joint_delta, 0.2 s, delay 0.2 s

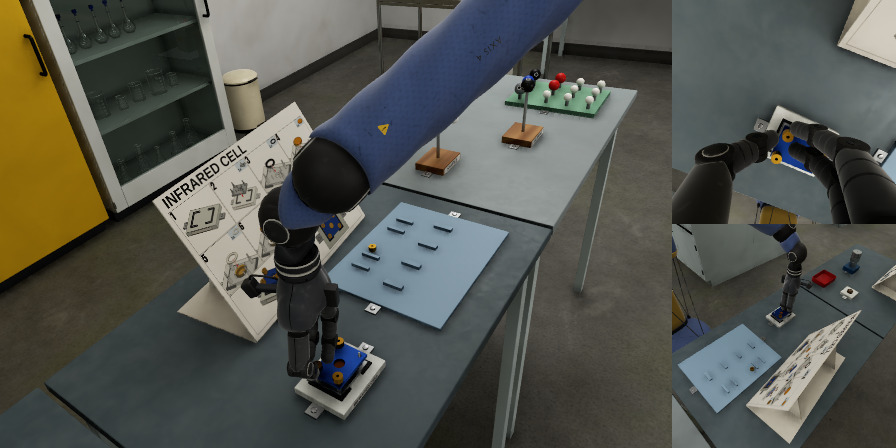R joints 116 -20 -139 66 -40 43 -100, 843 292 62, 1 0 -100, 27 -96 0, 13, tips 0 -18 177, 15 17 178, -15 17 178. Torso joints 622. Camera 491 718 684, 46 -69 -57, -86 -49 -10

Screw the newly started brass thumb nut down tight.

R496499503497489499107501t500500500i500500500m500500500
